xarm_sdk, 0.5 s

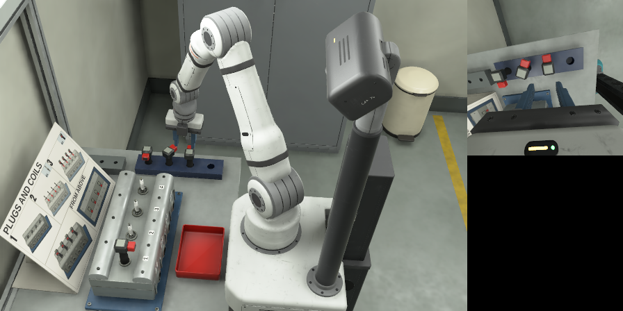R 342 -350 154, 4 -2 -100, -100 9 -4, 44. Base. Camera 131 856 1341, 3 -70 -71, -100 -7 2
arm.set_servo_cartesian([342.3, -349.8, 154.3, -177.6, -1.2, -95.0])
arm.set_gripper_position(336)
base.move(0.0, 0.0, 0.0)

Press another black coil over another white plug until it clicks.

arm.set_servo_cartesian([332.7, -371.9, 124.7, -179.5, -0.1, -90.9])
base.move(0.1, 0.0, 0.0)
